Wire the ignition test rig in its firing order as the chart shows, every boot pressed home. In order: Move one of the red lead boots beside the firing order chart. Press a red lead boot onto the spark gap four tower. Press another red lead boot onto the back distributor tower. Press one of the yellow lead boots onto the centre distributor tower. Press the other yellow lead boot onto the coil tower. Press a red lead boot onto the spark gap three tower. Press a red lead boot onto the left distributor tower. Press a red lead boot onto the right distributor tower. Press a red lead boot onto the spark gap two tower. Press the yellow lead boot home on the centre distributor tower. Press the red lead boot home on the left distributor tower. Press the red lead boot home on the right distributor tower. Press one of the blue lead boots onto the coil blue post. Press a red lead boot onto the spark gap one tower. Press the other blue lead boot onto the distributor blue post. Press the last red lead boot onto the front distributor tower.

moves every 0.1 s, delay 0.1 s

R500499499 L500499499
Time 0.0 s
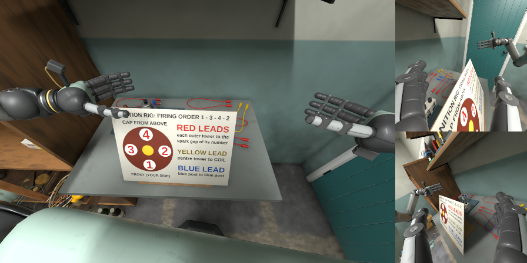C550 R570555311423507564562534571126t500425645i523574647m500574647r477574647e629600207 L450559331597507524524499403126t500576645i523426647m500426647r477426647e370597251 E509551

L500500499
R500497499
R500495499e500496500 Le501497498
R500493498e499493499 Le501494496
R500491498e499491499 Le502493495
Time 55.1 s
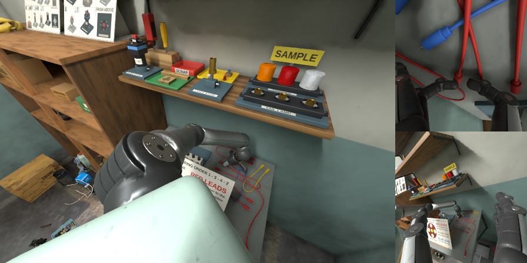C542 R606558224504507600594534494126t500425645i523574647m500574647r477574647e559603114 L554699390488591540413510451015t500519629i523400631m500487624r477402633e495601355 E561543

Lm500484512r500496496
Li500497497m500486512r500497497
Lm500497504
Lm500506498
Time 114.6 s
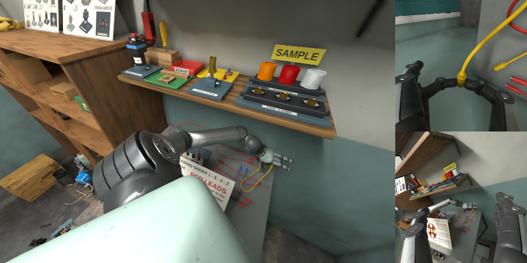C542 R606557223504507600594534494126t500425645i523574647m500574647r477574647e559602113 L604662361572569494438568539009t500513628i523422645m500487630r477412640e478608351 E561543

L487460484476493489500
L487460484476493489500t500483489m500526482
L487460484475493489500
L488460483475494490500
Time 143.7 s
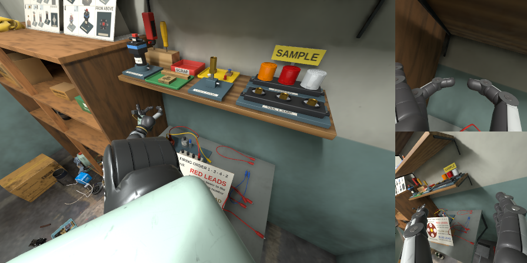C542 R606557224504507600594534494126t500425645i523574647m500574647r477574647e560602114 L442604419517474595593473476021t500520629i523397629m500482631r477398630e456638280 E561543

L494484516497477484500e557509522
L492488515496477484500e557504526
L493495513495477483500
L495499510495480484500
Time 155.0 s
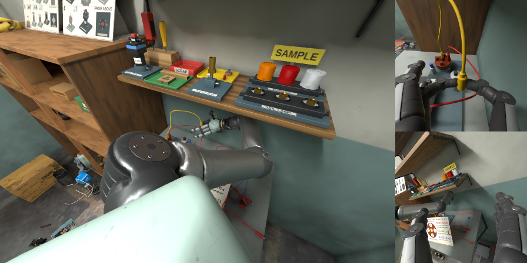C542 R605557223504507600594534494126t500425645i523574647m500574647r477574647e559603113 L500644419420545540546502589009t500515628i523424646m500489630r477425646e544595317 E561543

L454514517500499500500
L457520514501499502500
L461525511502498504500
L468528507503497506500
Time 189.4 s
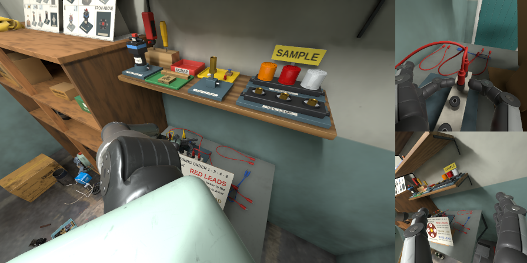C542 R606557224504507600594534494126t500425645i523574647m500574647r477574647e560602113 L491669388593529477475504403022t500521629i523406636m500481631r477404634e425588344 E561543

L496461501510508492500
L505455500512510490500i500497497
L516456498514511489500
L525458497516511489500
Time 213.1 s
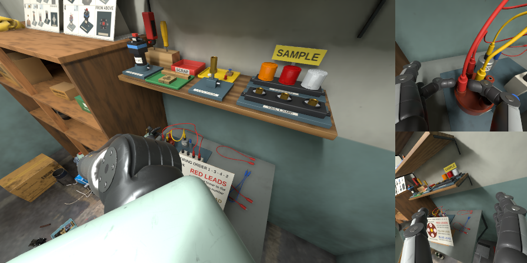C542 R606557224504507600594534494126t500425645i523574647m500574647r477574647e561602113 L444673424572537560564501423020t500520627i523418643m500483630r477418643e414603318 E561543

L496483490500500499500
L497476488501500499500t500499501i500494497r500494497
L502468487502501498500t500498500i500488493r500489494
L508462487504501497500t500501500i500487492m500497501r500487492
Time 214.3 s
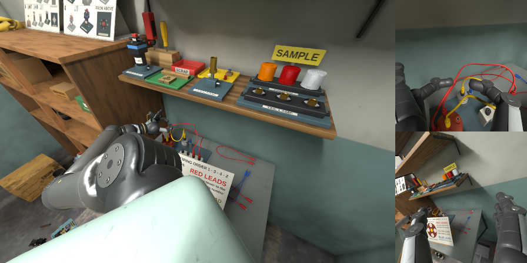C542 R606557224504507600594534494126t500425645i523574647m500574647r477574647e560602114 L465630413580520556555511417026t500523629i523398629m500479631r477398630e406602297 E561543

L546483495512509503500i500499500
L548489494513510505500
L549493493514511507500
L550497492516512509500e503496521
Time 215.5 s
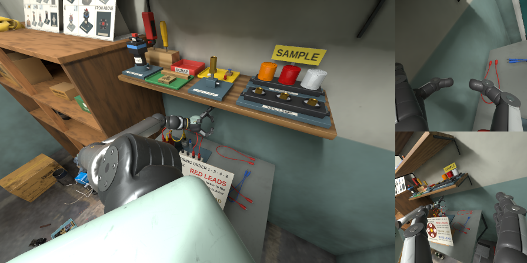C542 R606557224504507600594534494126t500425645i523574647m500574647r477574647e560602113 L529631402595526517491575435026t500523629i523397629m500479631r477398629e417596330 E561543

L542521490519516507500
L539522489520516507500
L537523488521517507500
L533523489521517507500
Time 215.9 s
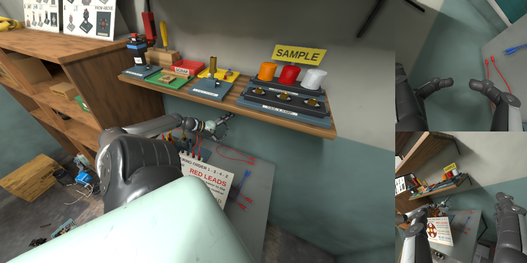C542 R606557224504507600594534494126t500425645i523574647m500574647r477574647e560602113 L547641398594534503469588464026t500523629i523397629m500479631r477398629e429592345 E561543

L530523490521517507500
L526522490520516506500
L523522491519516506500
L523522491519516507500
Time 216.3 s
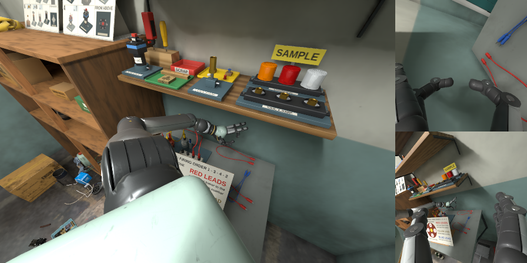C542 R606557223504507600594534494126t500425645i523574647m500574647r477574647e560602113 L560651393590543492457590501026t500523629i523397629m500479631r477398629e442591354 E561543

L523521492520516507500
L523522492520517506500
L523522492520518506500
L522521492520518506500
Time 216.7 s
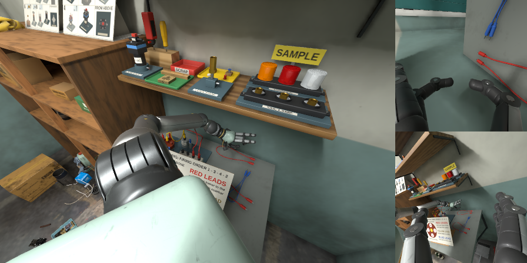C542 R606557223504507600594534494126t500425645i523574647m500574647r477574647e560602113 L570661390582555484454580538026t500523629i523397629m500479631r477398629e457593358 E561543

L521521492519517505500
L520522492519517504500
L519523493520517504500
L518524494520517504500
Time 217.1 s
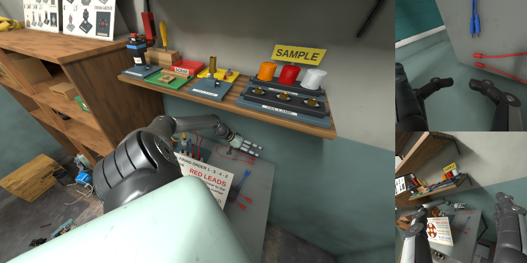C542 R606557223504507600594534494126t500425645i523574647m500574647r477574647e559602113 L579672387574565482463561570026t500523629i523397629m500479631r477398629e471595359 E561543

L517525496519517504500
L515525498519517505500
L514525499519516505500
L513523500517515505500
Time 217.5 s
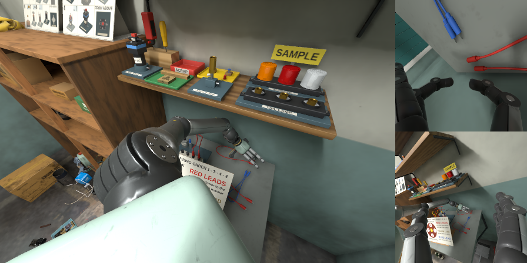C542 R606557223504507600594534494126t500425645i523574647m500574647r477574647e559602113 L587683386565575484482536592026t500523629i523397629m500479631r477398629e486596358 E561543

L511519501515514505500
L508514502512510504500
L504509501509506503500
L501505500505503502500
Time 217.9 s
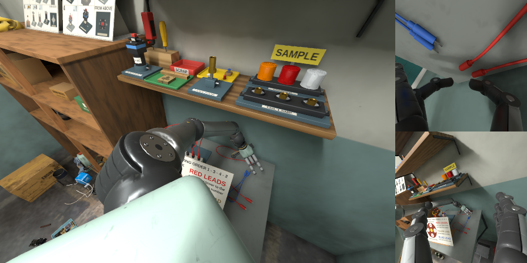C542 R606557223504507600594534494126t500425645i523574647m500574647r477574647e559602113 L591692387557581489497516599026t500523629i523397629m500479631r477398629e496596356 E561543

hold
L499499500
L499498500500500500500
hold
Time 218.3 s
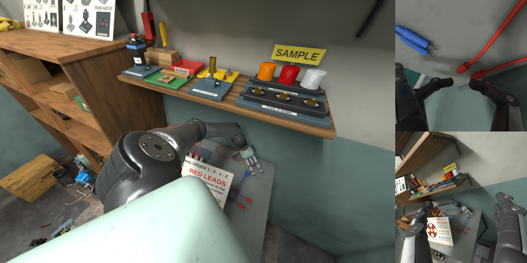C542 R605557223504507600594534494126t500425645i523574647m500574647r477574647e559602113 L591693387556582490499513599026t500523629i523397629m500479631r477398629e497596356 E561543

L501502498
L503506497500498499500
L503509497500497499500
L501510498
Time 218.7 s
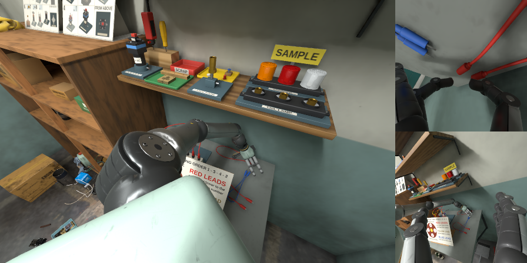C542 R606557223504507600594534494126t500425645i523574647m500574647r477574647e559602113 L592695387556582491498513599026t500523629i523397629m500479631r477398629e498598354 E561543

L501509499500499499500
L500507499
L498508497t500500501
L498508497499500501500
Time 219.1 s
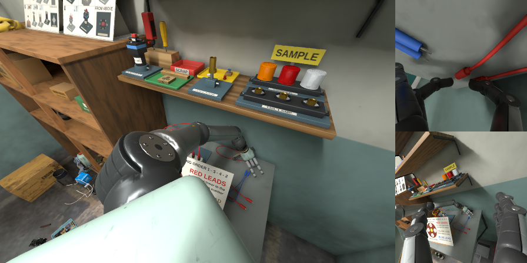C542 R606557223504507600594534494126t500425645i523574647m500574647r477574647e560602114 L594697388558581492496512599025t500522628i523397629m500479631r477398629e500599354 E561543

Lt500501502
hold
Lt500502503
L498507497
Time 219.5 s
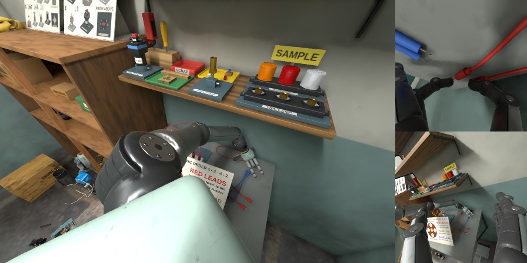C542 R606557224504507600594534494126t500425645i523574647m500574647r477574647e560602114 L594697388557582494495511599024t500521627i523397629m500479631r477398629e501599354 E561543

L499505497
L500502496t500503503
L504501494t500503503
L510501491t500503503
L512500488
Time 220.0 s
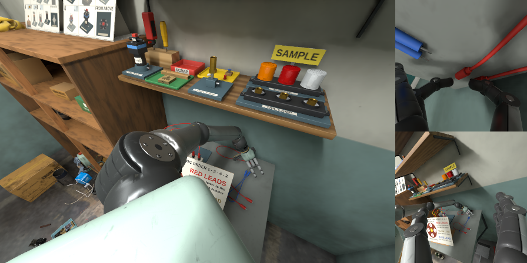C542 R606557223504507600594534494126t500425645i523574647m500574647r477574647e560602113 L595697387557582493495511599027t500524629i523397629m500479631r477398629e501599353 E561543

L509498490
L502497495499503500500t500496499m500502500
L493497501499505500500t500493497i500502501m500506498r500501501
L487499505499507500500t500491495i500505504m500510496r500504504
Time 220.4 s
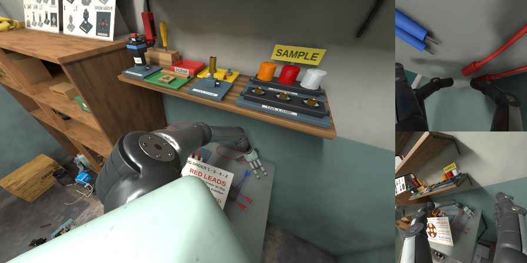C542 R606557223504507600594534494126t500425645i523574647m500574647r477574647e559602113 L597696384557582491498512599026t500524631i523397629m500480631r477398629e502598353 E561543

L487502506499507500500t500491495i500506505m500512494r500508506
L491505503t500501500i500498498m500497501r500499499
L496506500500502500500
L498506499
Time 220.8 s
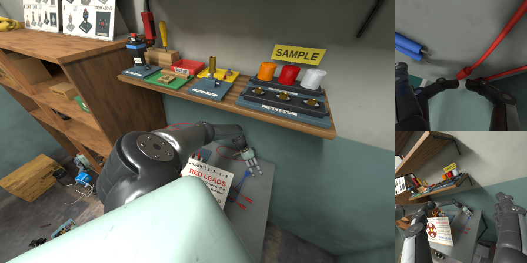C542 R606557223504507600594534494126t500425645i523574647m500574647r477574647e559602113 L593698386556582486505513599013t500517627i523401632m500487628r477402633e506598352 E561543

Lm500496502
Lt500503501
Lt500503502
hold
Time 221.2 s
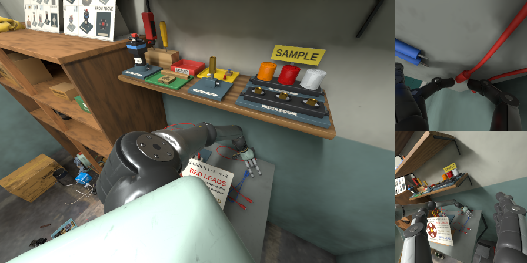C542 R606557223504507600594534494126t500425645i523574647m500574647r477574647e559602114 L593698387556582487506512599021t500520628i523398629m500481630r477398630e507598352 E561543

hold
Lt500503502
Lt500501501
L499503498501500500500t500496501m500504500
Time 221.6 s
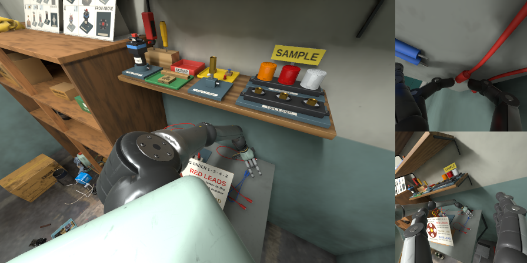C542 R606557223504507600594534494126t500425645i523574647m500574647r477574647e560602114 L593698387556582487505512599022t500521629i523398629m500481630r477398630e507598352 E561543

L499504498503500500500t500495500m500505500
L499504498t500495501m500505500
L499504497500501500500m500505500
Lt500497501m500505500
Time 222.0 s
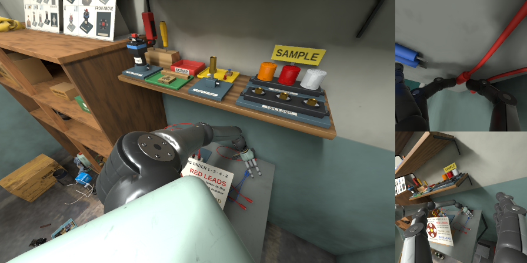C542 R606557223504507600594534494126t500425645i523574647m500574647r477574647e560602114 L593699387556582490505508600013t500516628i523398629m500485631r477398630e504599352 E561543

Lt500502500m500501499
Lt500495497i500502502m500511494r500502502
Lt500489493i500504503m500519487r500505504
L500501498t500485490i500506505m500525482r500506505
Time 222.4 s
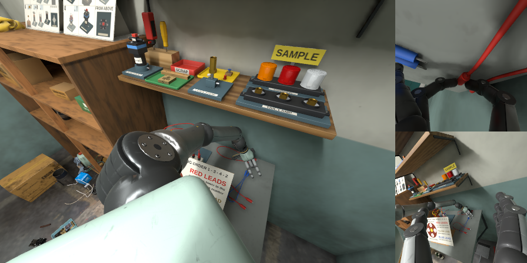C542 R606557223504507600594534494126t500425645i523574647m500574647r477574647e560602114 L593699387556582490505508600010t500515628i523398630m500487630r477398630e504599352 E561543

L500498498i500506505m500523484r500506505
L500493498t500484490i500506505m500524483r500506505
L499489498i500506505r500506505
L498485499t500487492i500507504m500520488r500507505
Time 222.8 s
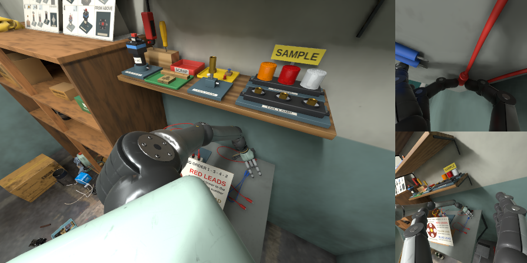C542 R606557223504507600594534494126t500425645i523574647m500574647r477574647e559602113 L593697386556582489506509599009t500515628i523405635m500488630r477405636e502598353 E561543

L498483499t500490494i500507504m500515492r500506504
L499487499t500492496i500507504m500512494
L499494499i500507504r500503502
Lr500503502
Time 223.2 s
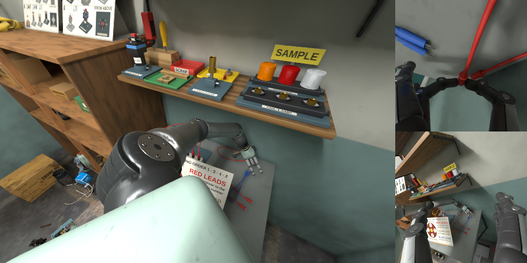C542 R606557223504507600594534494126t500425645i523574647m500574647r477574647e559602113 L593692386556582489506509599009t500515629i523413640m500488631r477412640e499596356 E561543

Li500506503r500502501
Li500505503r500501500
L494499500500501500500
L486499500499503500500i500504502r500502501
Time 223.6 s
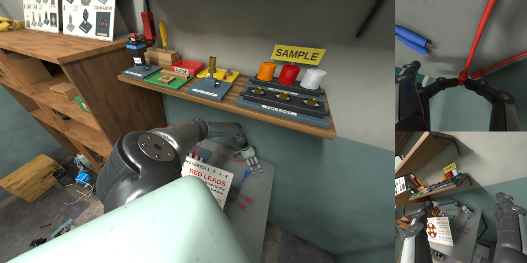C542 R606557223504507600594534494126t500425645i523574647m500574647r477574647e559602113 L593692386556582489506509599009t500515629i523419644m500488631r477415642e498596356 E561543

L477499501498505500500r500504502
L469499502498507501500
L467501503498507501500
L470504502498505501500r500503501
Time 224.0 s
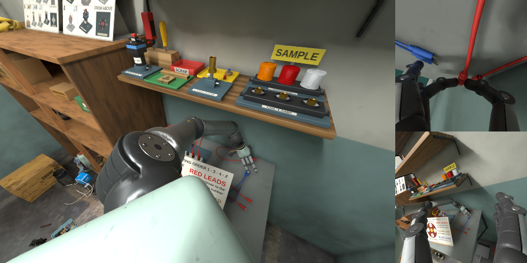C542 R605557223504507600594534494126t500425645i523574647m500574647r477574647e559602113 L582692387554583483514511598009t500515629i523422645m500488631r477418643e492594358 E561543

L475507501499503501500
L482510500
L488510500r500502501
L494507499m500512493
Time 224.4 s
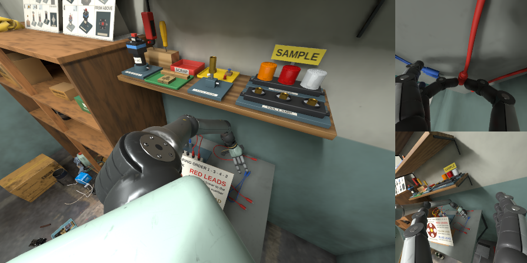C542 R606557223504507600594534494126t500425645i523574647m500574647r477574647e559602113 L573696388552583480518513598009t500515629i523423645m500488631r477420644e489595358 E561543

L498504499t500497498m500506497r500501500
Lt500501500m500501500r500499500
Lm500499500
Lt500501500
